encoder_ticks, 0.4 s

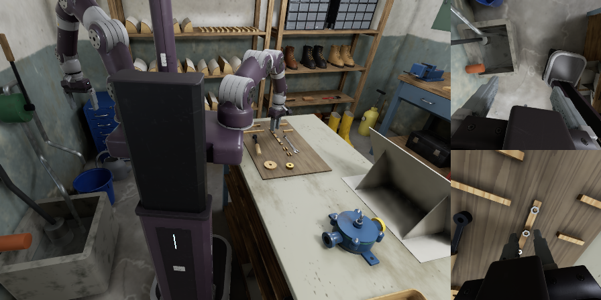R joints 25 68 17 55 0 40 -72, 521 -405 56, 0 0 -100, 73 -68 0, 29. L joints 60 13 28 102 0 37 -60, 239 499 263, 0 0 -100, 0 -100 0, 94. Torso joints 805. Base. Camera -704 -206 716, 82 6 -56, 8 -100 2
2333,2823,2243,2674,2044,2501,1234,29,2733,2196,2363,3209,2049,2473,1362,94,805,0,0,2048

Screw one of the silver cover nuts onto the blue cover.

2334,2832,2244,2669,2047,2491,1231,29,2733,2196,2363,3208,2048,2473,1363,94,805,0,0,2048
